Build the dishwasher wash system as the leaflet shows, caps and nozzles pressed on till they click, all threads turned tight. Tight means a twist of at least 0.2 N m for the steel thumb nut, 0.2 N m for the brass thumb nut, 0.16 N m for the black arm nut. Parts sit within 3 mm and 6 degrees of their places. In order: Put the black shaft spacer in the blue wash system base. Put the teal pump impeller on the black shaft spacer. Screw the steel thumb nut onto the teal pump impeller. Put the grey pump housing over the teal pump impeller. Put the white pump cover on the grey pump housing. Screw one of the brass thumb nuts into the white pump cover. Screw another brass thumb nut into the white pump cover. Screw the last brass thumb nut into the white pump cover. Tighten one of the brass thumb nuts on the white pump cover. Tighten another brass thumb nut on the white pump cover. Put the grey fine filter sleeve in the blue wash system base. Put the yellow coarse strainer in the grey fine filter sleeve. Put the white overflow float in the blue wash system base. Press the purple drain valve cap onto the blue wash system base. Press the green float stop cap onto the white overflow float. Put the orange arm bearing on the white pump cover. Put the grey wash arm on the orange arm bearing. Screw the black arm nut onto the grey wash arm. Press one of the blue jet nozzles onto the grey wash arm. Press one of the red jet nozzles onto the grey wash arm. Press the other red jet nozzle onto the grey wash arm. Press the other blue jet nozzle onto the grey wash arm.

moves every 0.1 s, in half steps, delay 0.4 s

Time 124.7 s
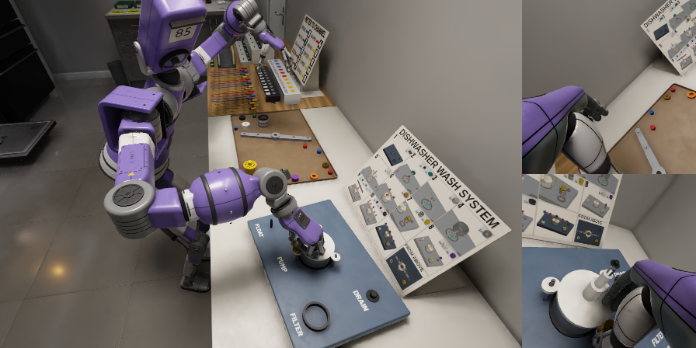C541 R528656352500600500584500446038t517518625i524571625m507571625r490540566e436605342 L512599516500600500401500510096t515512623i521394624m504394625r487393622e462585581

R486502477t495500499
R479502481t493496500
R474502490t492492501
R473502500t493489502
R477504511t496486503
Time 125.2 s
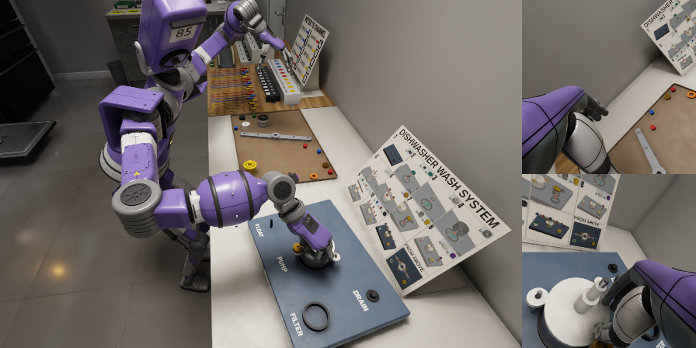C541 R531656347500600500584500446025t520531623i524571625m507572626r490540566e436606342 L513599516500600500401500510096t515512623i521394624m504394625r487393622e462585581

R483504519t499485503
R491502525t503487502
R501500525t505492501
R511500521t505496501
R518500516t504500500
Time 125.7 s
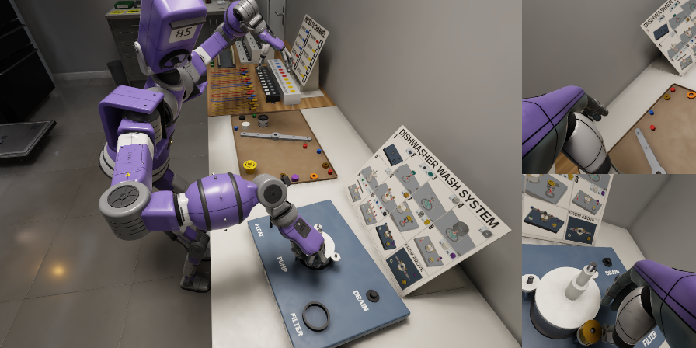C541 R525656346500600500584500445029t509527623i524571625m507572626r490540566e431605341 L513599516500600500401500510096t515512623i521394624m504394625r487393622e462585581

R522500506t502505500
R523500499t502507499
R519500488t501508499
R516502479t499509499e509496502
R507502474t497509499e503492500
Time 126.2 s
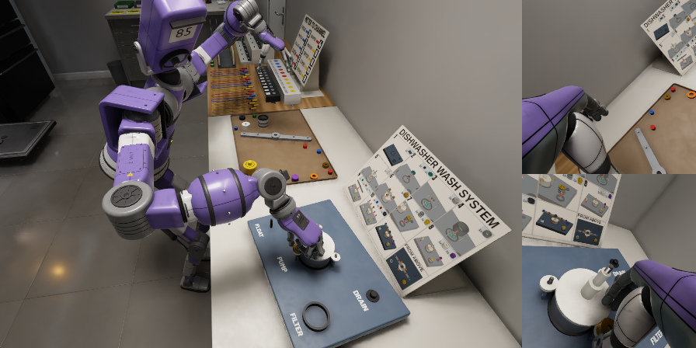C541 R527656352500600500584500446041t515515625i524571625m507572625r490540566e435606342 L513599516500600500401500510096t515512623i521394624m504394625r487393622e462585581

R497500473t495507499
R486500474t493506499
R479502479t490502499
R474504490t491497500
R470504500t493493501
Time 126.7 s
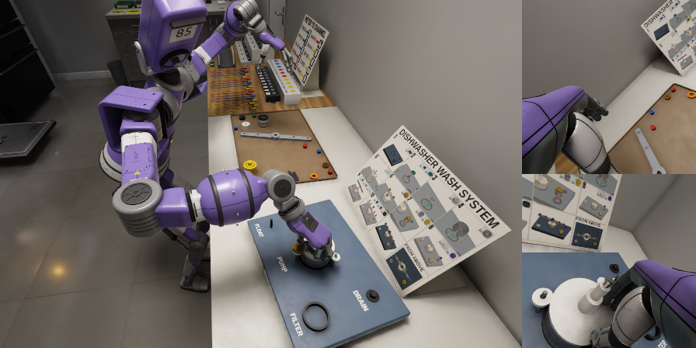C541 R531656349500600501584500446034t522523624i524571625m507571625r490540566e437605343 L513599516500600500401500510096t515512623i521394624m504394625r487393622e462585581

R475504510t496490502
R481504518t499487502
R491502525t502489502
R501500525t505492501
R513500522t506497501
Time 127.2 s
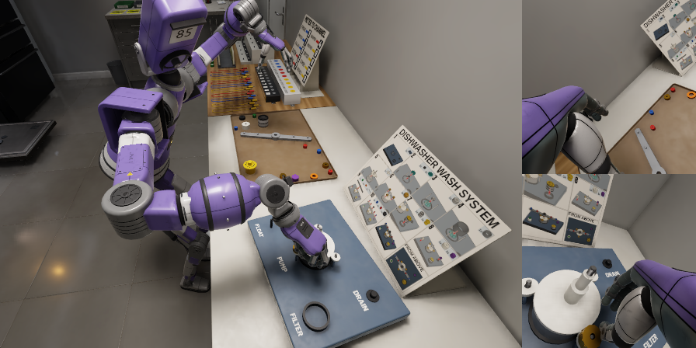C541 R526656345500600500584500445024t510532622i524571625m507571625r490540566e431605341 L513599516500600500401500510096t515512623i521394624m504394625r487393622e462585580

R518500516t506500500
R522500506t505503500
R524500497t503505500
R519500488t501507500
R514502481t499508500
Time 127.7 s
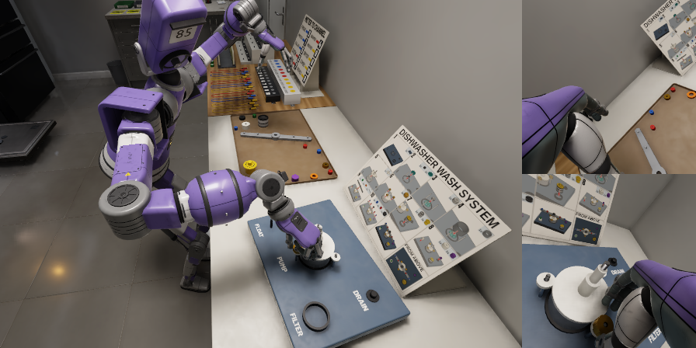C541 R526656351500600500584500446040t512516625i524571625m507571625r490540566e432605342 L512599516500600500401500510096t515512623i521394624m504394625r487393622e462585581

R506502476t497509499
R497500473t495508499
R486502474t493506499
R477502477t491502499
R472504489t490497500
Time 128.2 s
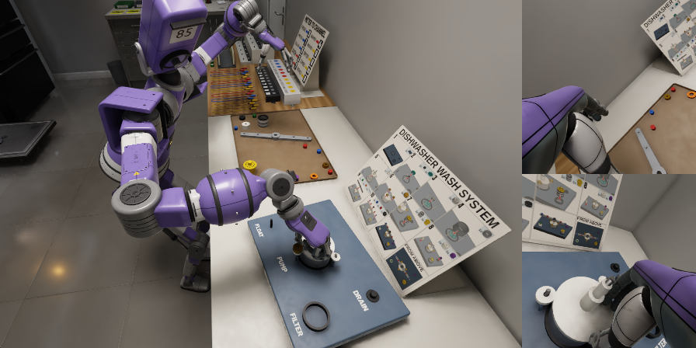C541 R531656350500600501584500446038t520518625i524571625m507571625r490540566e437605343 L513599516500600500401500510096t515512623i521394624m504394625r487393622e462585581

R472504499t491492501
R475504510t494488501
R480504520t497486502
R490502526t501488502
R500500524t504492501
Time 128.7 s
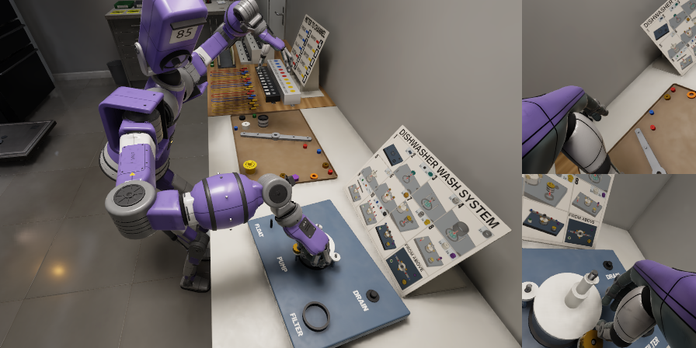C541 R528656345500600500584500445022t514534622i524571625m507571625r490540566e432605342 L513599516500600500401500510096t515512623i521394624m504394625r487393622e462585580

R504500514t505497501
Rt505500500
Rt504503500
Rt503504500
R501500501t502505500
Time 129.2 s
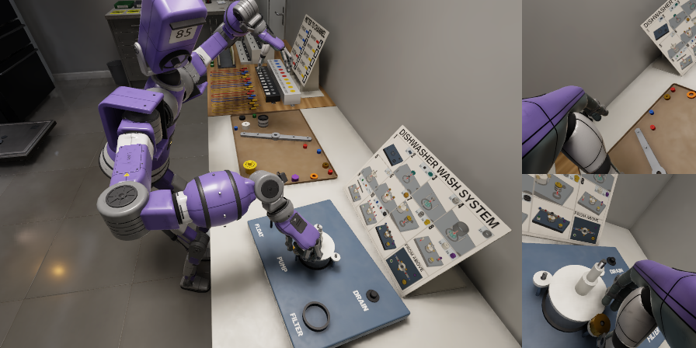C541 R525656350500600500584500446039t511517624i524571625m507571625r490540566e431605341 L513599516500600500401500510096t515512623i521394624m504394625r487393622e462585581

R509500505t502506500
R518500510
R523500507t502507499
R525500499t502509499
R522500487t500509499
R516500479t498509499
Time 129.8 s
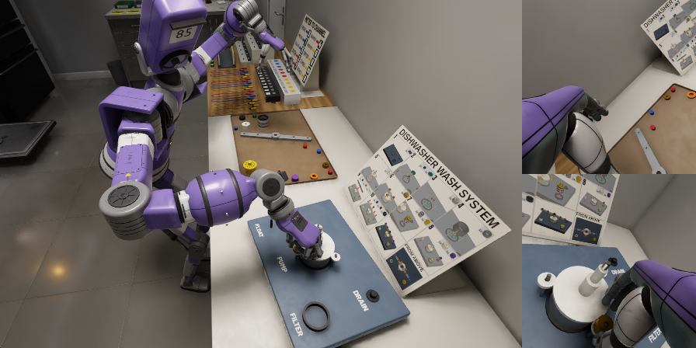C541 R526656351500600500584500446039t514517625i524571625m507571625r490540566e433605342 L512599516500600500401500510096t515512623i521394624m504394625r487393622e462585581

R506502476t497505499
R497502473t495503499
R487502475t494499500
R479502481t493497500
R474502490t493493501
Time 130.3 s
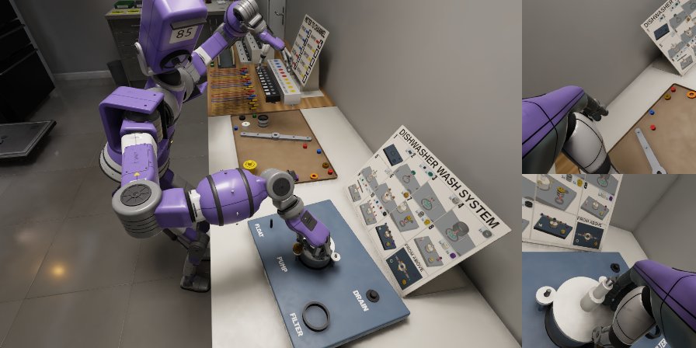C541 R531656350500600500584500446030t519526624i524571625m507571625r490540566e437606343 L513599516500600500401500510096t515512623i521394624m504394625r487393622e462585581

R472502499t494490501
R477504511t497487502
R483504519t500486502
R491502525t503488502
R500500527t505492501e507492501
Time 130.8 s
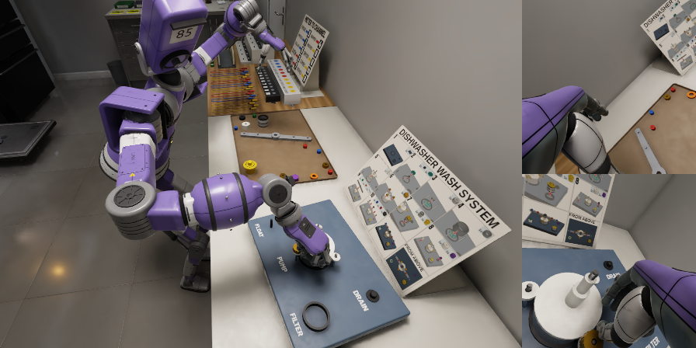C541 R528656345500600500584500445023t515533622i524571625m507571625r490540566e433606342 L513599516500600500401500510096t515512623i521394624m504394625r487393622e462585581

R511500523t505497501e516494503
R518500516t504501500
R520502505t503503500
R523500499t502505500
R521500489t501506500
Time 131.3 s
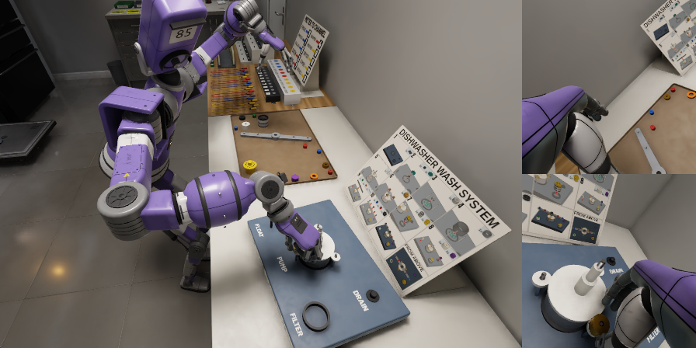C541 R525656350500600500584500446040t512516625i524571625m507571625r490540566e432605342 L512599516500600500401500510096t515512623i521394624m504394625r487393622e462585581

R514500481t500508500
R506500476t498509499
R497502473t496509499
R487502472t493507499
R479502476t490504499
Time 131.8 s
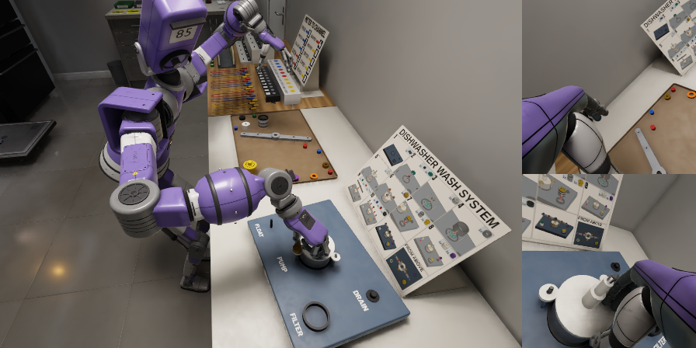C541 R530656351500600500584501446040t518516625i524571625m507571625r490540566e437605343 L513599516500600500401500510096t515512623i521394624m504394625r487393622e462585581

R472504489t489498500
R472504499t490493500
R482504502t494489501
Rt497487502
Rt501491501
